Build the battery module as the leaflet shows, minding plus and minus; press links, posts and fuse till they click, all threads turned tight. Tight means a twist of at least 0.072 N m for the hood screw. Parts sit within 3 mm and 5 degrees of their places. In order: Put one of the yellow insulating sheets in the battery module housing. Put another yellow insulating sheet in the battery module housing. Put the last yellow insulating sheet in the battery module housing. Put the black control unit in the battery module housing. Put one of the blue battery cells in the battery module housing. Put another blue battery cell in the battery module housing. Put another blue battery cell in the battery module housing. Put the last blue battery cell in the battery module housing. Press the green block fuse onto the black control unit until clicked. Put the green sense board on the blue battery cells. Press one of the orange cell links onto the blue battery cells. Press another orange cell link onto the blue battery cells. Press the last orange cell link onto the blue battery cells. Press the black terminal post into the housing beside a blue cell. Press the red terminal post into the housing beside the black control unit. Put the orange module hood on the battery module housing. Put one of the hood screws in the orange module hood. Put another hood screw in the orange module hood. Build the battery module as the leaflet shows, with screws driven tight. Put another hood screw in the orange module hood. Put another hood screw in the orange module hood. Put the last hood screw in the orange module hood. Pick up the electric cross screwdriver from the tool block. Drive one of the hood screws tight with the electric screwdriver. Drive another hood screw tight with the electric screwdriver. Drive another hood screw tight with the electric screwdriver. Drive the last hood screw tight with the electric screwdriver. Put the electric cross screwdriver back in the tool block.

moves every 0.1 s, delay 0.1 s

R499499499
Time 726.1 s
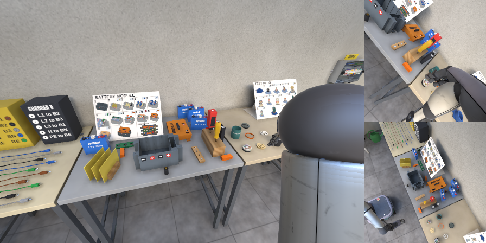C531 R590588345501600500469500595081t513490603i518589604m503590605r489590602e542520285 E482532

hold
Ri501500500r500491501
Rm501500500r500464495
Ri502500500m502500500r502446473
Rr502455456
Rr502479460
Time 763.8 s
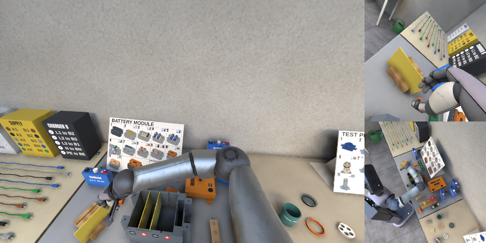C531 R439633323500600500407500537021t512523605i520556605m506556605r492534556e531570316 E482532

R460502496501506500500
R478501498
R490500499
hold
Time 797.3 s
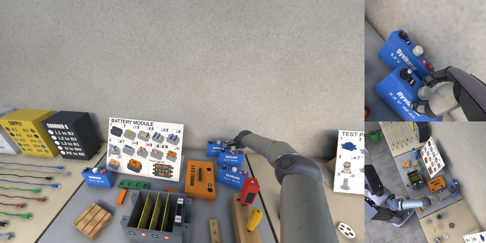C531 R572641401500600499511501599030t513518605i521560606m505560605r491536547e571570308 E482532

Re512516495
R499498500501500500500e511517495
R499498500e509515496
Re508515496
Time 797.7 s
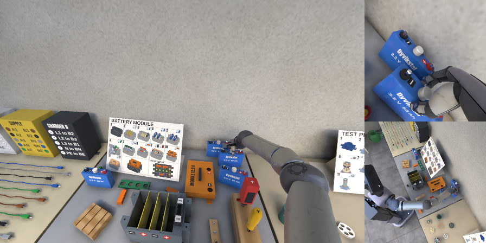C531 R572641401500600500511500599030t512517605i521559606m505560605r491536547e574575307 E482532

hold
hold
hold
hold
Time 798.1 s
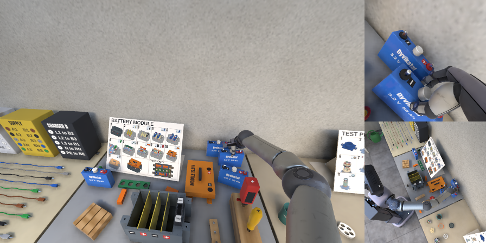C531 R572641401500600500511500599030t512517605i521559606m505560605r491536547e577578305 E482532

R499495499
R498482499
R496466498500499500500
R491444494501497500500
R484427487501494499500
R472425478501490499500
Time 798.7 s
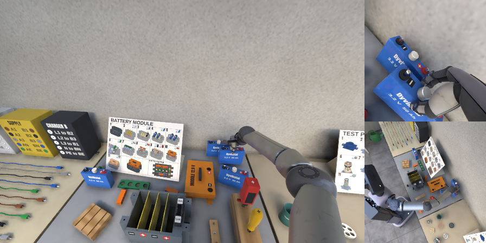C531 R571634400500600499510501600030t512517605i521560606m505560605r491536547e578574303 E482532

R461432471501485498500e518480483
R449449465500480498500
R441462460500477498500
R436476456500475498500
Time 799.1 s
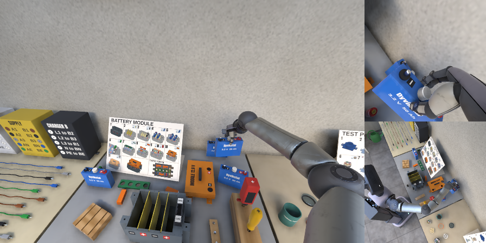C531 R560612393502600501495500600030t512517605i521559606m505560605r491536547e584566298 E482532

R433486454500474497500
R432493453500474497500
R432496453500474497500
R432497453500473498500e496497503
